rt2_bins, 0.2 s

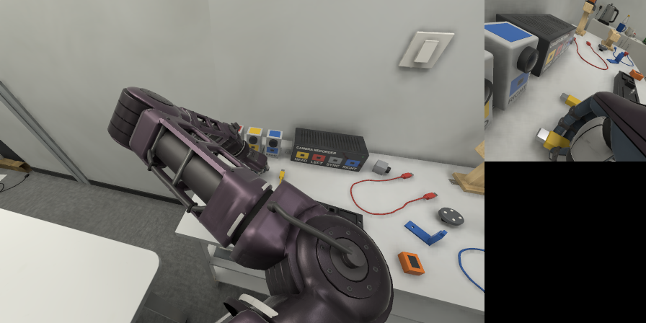R 331 -483 22, 10 -27 -96, -95 -32 -1, 11, tips 13 26 105, 20 50 105, 5 51 105, -8 34 53, -17 33 48. Base. Head -54 45. Camera 100 -69 522, 42 -57 -71, -81 -59 0

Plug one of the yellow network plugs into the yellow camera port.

0 135 129 152 122 126 137 255 127 124 130 128 130 129 128 130 128 128 128 127 128 128 127 128 128 128 128 128
